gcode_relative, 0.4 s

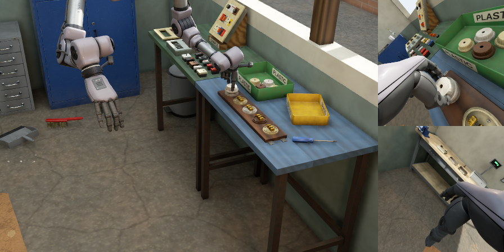R 592 -425 1087, 0 0 -100, 100 0 0, 96, tips 15 -12 123, 26 105 124, 5 106 125, -16 106 122, -40 102 103. L 222 409 821, 0 0 -100, 85 -53 0, 44, tips 14 -17 124, 23 -76 125, 5 -76 125, -12 -43 56, -28 -40 51. Base. Camera 1799 -988 1820, -70 51 -50, 59 81 0

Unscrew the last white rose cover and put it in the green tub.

T2 G91 G1 X-5.2 Y24.4 Z44.0 A0.0 B-0.2 C-13.3 S29.1
T2 M100 (thumb) 1.5 0.3 -0.4
